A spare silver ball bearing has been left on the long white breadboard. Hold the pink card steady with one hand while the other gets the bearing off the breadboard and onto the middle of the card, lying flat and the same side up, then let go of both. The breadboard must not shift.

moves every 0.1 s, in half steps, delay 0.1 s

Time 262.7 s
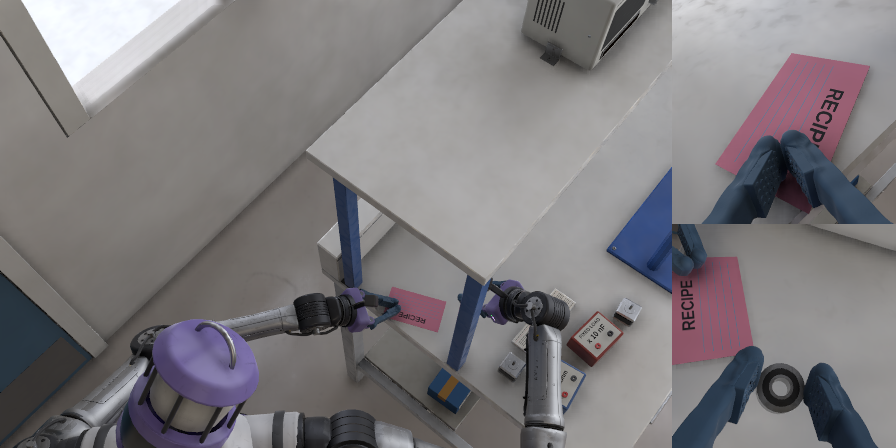C561 R550870412443568547564500577030e570837307 L515882410581552526531500405000e393852374

R406530490499466501500
R421534490501468501500
R440534492501474501500
R463530495500480500500
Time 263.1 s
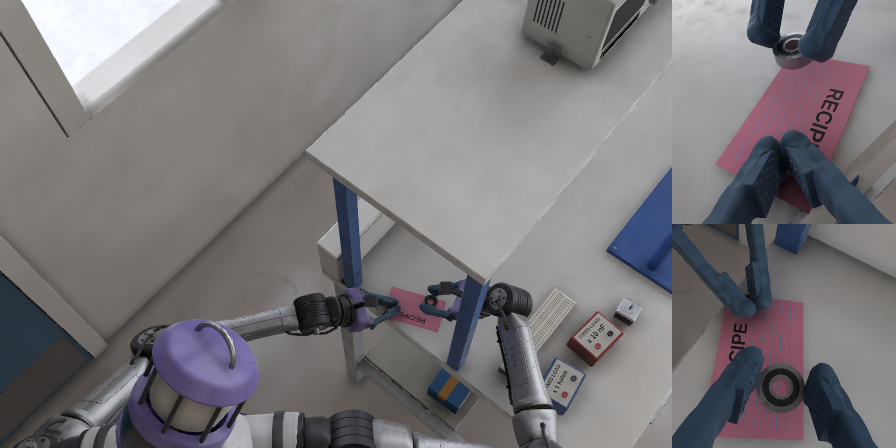C561 R530876411433568530541500591030e571834314 L515882410581552526531500405000e393852374

R483524497500486500500e505484521
R494516497500492500500
R499510499500496500500
R500506500500498500500
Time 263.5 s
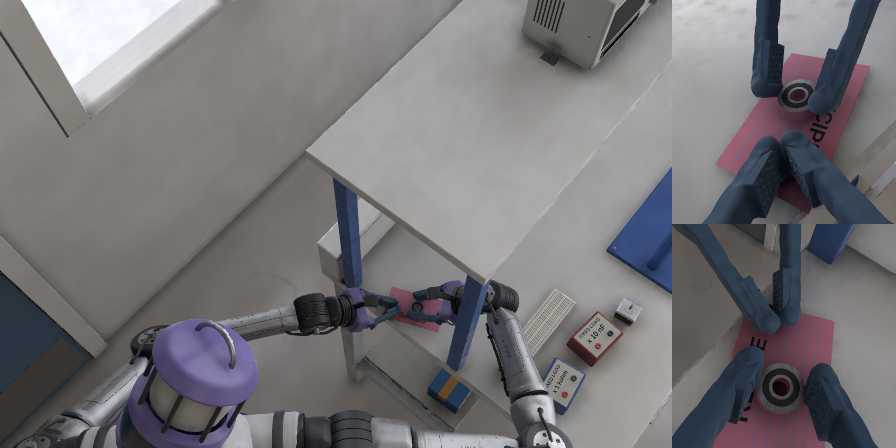C561 R524881410430567522530500595030e572831319 L515882410581552526531500405000e393852374

hold
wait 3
R500502500500500500512
hold
hold
